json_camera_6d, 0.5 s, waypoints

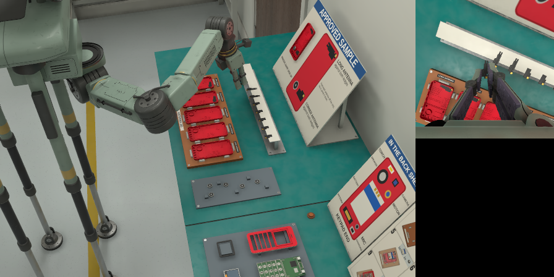R 106 -196 1809, 29 58 76, 53 57 -63, 12. Base. Camera 1203, -5 -72 -70
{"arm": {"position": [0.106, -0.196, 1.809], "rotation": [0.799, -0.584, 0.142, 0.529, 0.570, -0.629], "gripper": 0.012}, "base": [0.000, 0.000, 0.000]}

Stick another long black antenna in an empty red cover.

{"arm": {"position": [0.068, -0.154, 1.778], "rotation": [0.417, -0.743, 0.523, 0.902, 0.265, -0.342], "gripper": 0.007}, "base": [0.000, 0.000, 0.000]}
